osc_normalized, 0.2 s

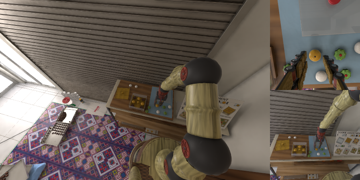R 495 32 69, 0 0 -100, -9 -100 0, 39. Base. Camera 35 182 945, 56 9 -83, 15 -99 -1

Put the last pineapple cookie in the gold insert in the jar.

[0.008, 0.001, -0.067, 0.000, 0.000, 0.000, 0.42, 0.000, 0.000, 0.000]
